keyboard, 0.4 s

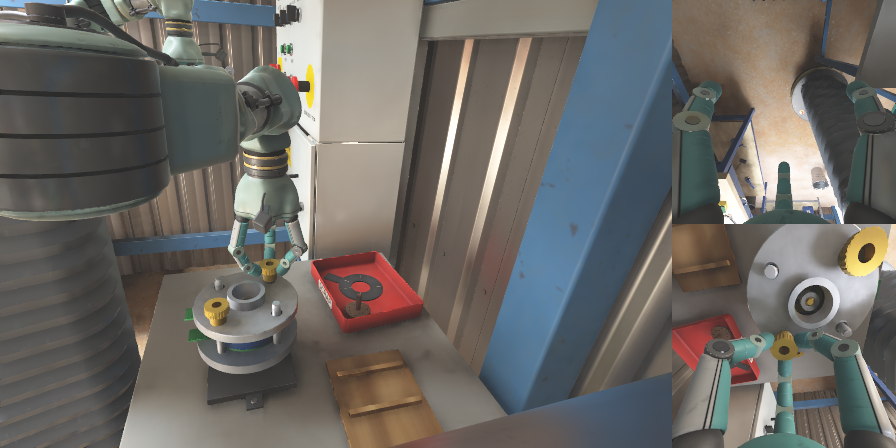R -88 301 471, 0 100 0, -92 0 40, 26, tips 0 -21 145, 18 11 145, -17 11 145. L -372 133 953, 0 100 0, 71 0 -71, 142, tips 0 82 147, 71 -41 147, -71 -41 147. Base. Camera 462, 2 43 90, 100 -5 0

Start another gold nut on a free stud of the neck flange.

R> e48 x15
